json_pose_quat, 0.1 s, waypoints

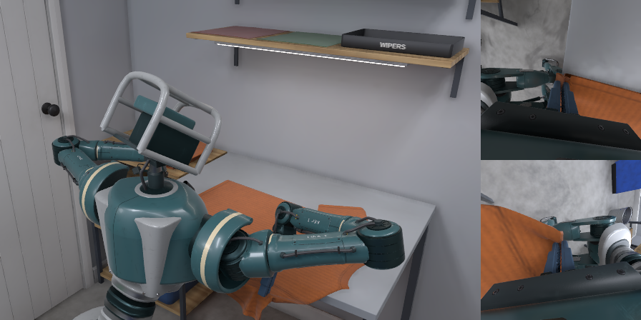R 183 -220 835, -47 0 -88, -88 0 47, 5. L 256 307 836, -26 0 -97, 97 0 -26, 4. Base. Camera -613 -770 1601, 72 58 -38, 63 -77 2
{"right": {"position": [0.183, -0.220, 0.835], "rotation": [0.170, 0.685, -0.687, -0.173], "gripper": 0.005}, "left": {"position": [0.256, 0.307, 0.836], "rotation": [0.092, -0.703, -0.699, 0.093], "gripper": 0.004}, "base": [0.000, 0.000, 0.000]}

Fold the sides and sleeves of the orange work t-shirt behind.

{"right": {"position": [0.182, -0.220, 0.835], "rotation": [0.173, 0.685, -0.686, -0.173], "gripper": 0.006}, "left": {"position": [0.254, 0.307, 0.837], "rotation": [0.096, -0.702, -0.699, 0.097], "gripper": 0.002}}
